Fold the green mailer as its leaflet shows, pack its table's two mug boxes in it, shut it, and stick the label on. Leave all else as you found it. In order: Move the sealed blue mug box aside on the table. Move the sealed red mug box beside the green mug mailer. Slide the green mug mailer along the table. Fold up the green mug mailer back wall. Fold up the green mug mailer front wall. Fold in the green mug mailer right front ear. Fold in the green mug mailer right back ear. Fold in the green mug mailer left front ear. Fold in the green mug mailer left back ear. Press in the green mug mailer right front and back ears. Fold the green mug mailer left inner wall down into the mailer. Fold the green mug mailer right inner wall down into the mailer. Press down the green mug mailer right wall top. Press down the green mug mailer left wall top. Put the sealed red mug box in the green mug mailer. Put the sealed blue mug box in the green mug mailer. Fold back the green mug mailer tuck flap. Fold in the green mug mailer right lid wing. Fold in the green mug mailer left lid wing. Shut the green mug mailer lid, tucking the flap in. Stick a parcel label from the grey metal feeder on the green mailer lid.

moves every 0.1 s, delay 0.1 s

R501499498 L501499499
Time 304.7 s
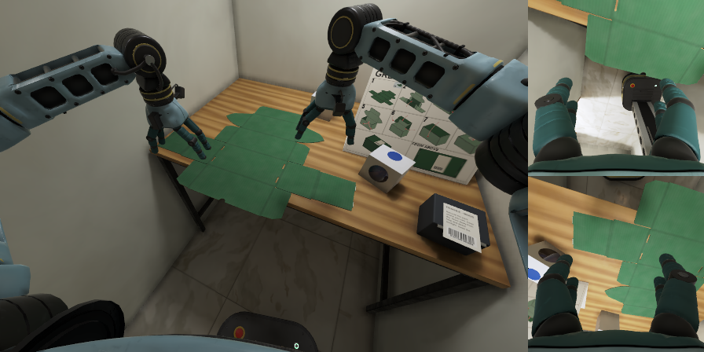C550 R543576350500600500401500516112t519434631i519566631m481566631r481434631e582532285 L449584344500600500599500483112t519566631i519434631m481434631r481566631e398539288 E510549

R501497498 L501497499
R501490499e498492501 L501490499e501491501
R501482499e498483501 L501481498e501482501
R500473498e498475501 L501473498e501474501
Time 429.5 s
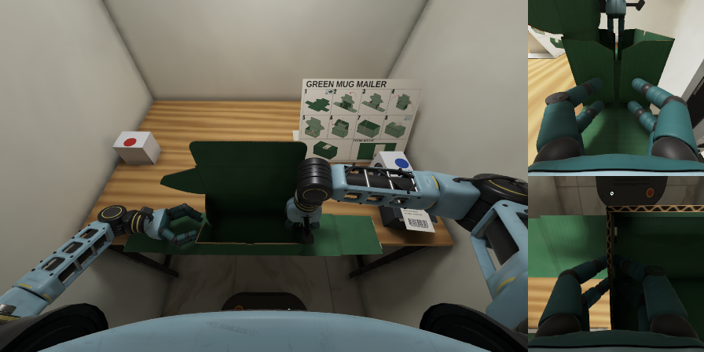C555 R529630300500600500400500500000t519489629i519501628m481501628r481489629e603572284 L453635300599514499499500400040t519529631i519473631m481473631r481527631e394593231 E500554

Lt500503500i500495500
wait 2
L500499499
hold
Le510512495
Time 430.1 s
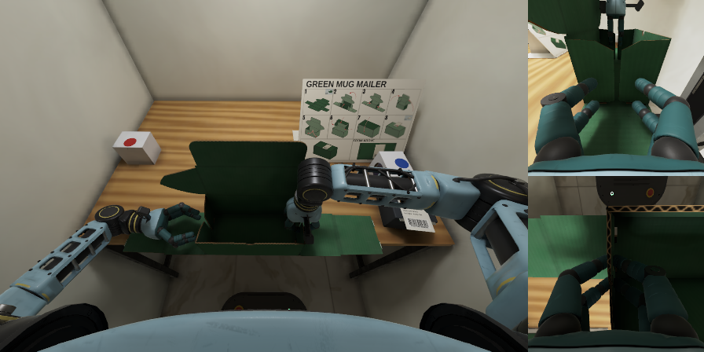C555 R529630300500600500400500500000t519489629i519501628m481501628r481489629e603572284 L452635300599514499499500400049t519533631i519467631m481467631r481532631e394593232 E500554

Le521522491
Le531530489
Le536530491
Le540530494
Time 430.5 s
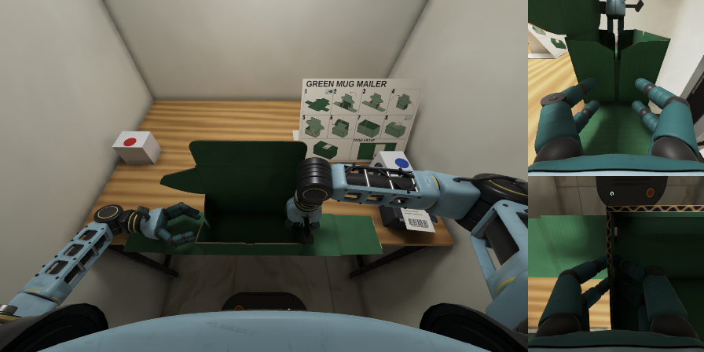C555 R529630300500600500400500500000t519489629i519501628m481501628r481489629e603572284 L452635300599514499499500400049t519533631i519467631m481467631r481532631e402601228 E500554

Le537525498
hold
hold
L501500499
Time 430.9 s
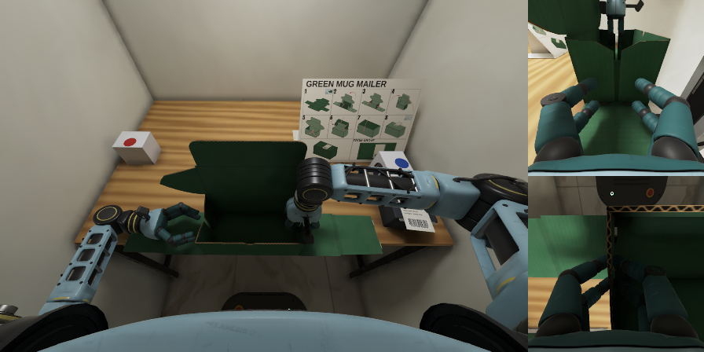C555 R529630300500600500400500500000t519489629i519501628m481501628r481489629e603572284 L452635300599514499499500400049t519533631i519467631m481467631r481532631e411607227 E500554

hold
hold
L490496489509495502500t500507500i500493500m500493500r500507500
L478493478519490504500t500519500i500481500m500481500r500519500
L470491470525487506500t500530500i500470500m500470500r500530500
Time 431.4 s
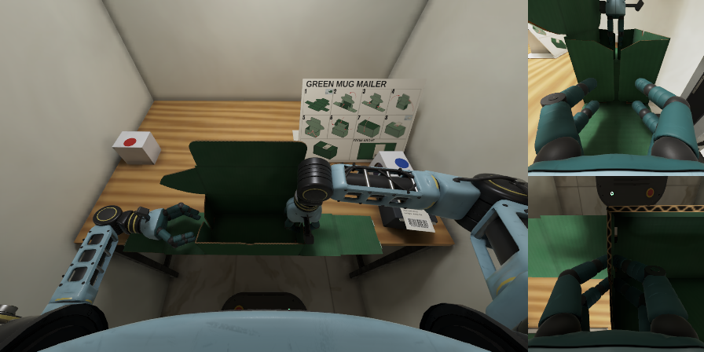C555 R529630299500600500400500500000t519489629i519501628m481501628r481489629e603572283 L450634298599515503502505400055t519536631i519465631m481465631r481535631e411607221 E500554

L468491468527486507500t500526500i500472500m500472500r500528500
L469492469528487508500
L471495470529487509500m500492499
L474502472529488511500r500503499
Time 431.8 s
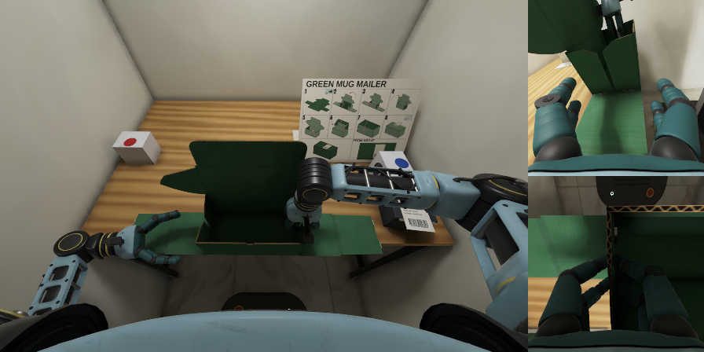C555 R529630300500600500400500500000t519489629i519501628m481501628r481489629e603572284 L440632289596519522515534407112t519564631i519436632m481436632r481563632e414604207 E500554

L477509474529489513500
L481515476529490515500
L483518478529490517500
L485520479528490518500
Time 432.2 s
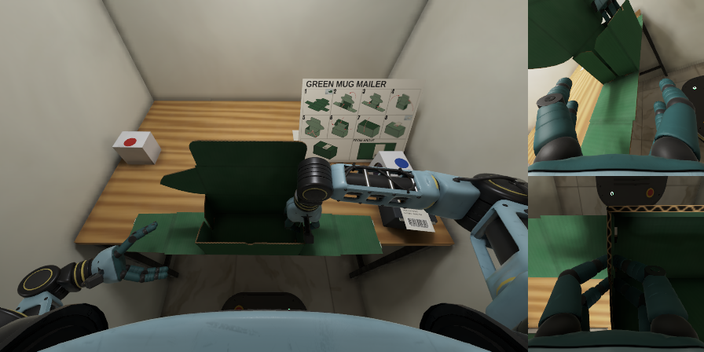C555 R529630300500600500400500500000t519489629i519501628m481501628r481489629e603572284 L431634281588521543519566427112t519566631i519434631m481434631r481566631e423602196 E500554

L485521479528490519500
L485521479528490519500
L485522479528490519500
L485524480527489518500
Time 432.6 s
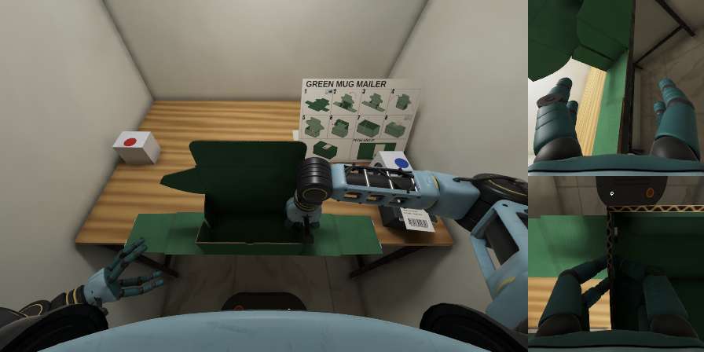C555 R529630300500600500400500500000t519489629i519501628m481501628r481489629e603572284 L425641274577521561509590456112t519566631i519434631m481434631r481566631e434601191 E500554

L484528483525488517500
L481537489518485512500
L479546495512482508500
L478551502506480503500
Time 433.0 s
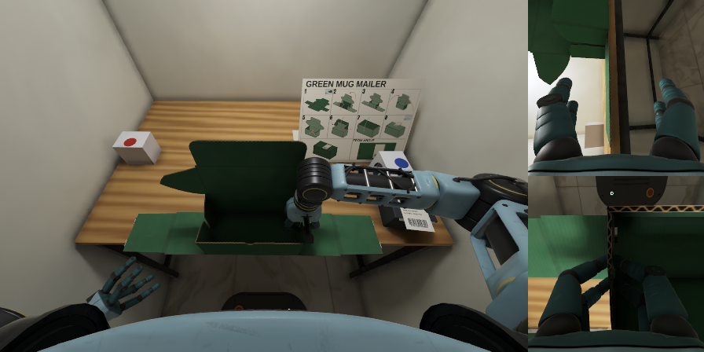C555 R528630300500600500400500500000t519489629i519501628m481501628r481489629e603572284 L419651268563514577495599486112t519566631i519434631m481434631r481566631e441604193 E500554

L480550511503480501500
L486536528501485500500
L491516543500492502500
L491488537499500509500
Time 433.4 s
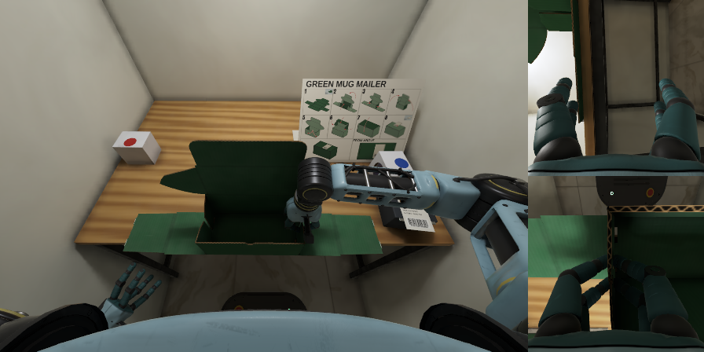C555 R529630300500600500400500500000t519489629i519501628m481501628r481489629e603572284 L411668272544509589496600492112t519566631i519434631m481434631r481566631e440610204 E500554

L489465522498506517500
L488450508498510524500
L490445504498512527500
L493448503496515526500
